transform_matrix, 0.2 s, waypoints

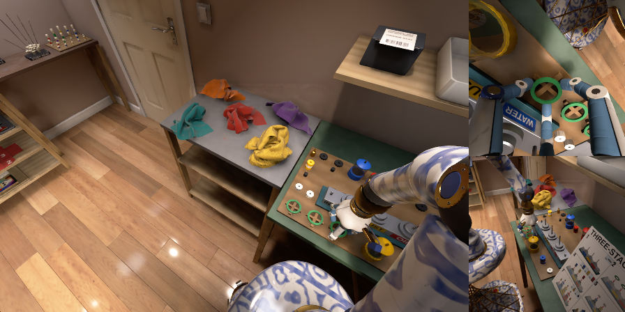R 376 28 28, 0 0 -100, -24 97 0, 47, tips 0 -33 146, 27 16 146, -26 14 146. Base. Camera 4 192 682, 53 34 -78, 54 -84 0
matrix: -0.970 -0.245 -0.003 0.376 -0.245 0.970 -0.003 0.028 0.004 -0.002 -1.000 0.028; gripper: 0.047; thumb: 0.000 -0.033 0.146; index: 0.027 0.016 0.146; middle: -0.026 0.014 0.146
base: 0.000 0.000 0.000

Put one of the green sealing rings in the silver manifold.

matrix: -0.970 -0.245 -0.003 0.376 -0.245 0.970 -0.003 0.028 0.003 -0.002 -1.000 0.049; gripper: 0.032; thumb: 0.000 -0.026 0.144; index: 0.018 0.010 0.143; middle: -0.018 0.010 0.144
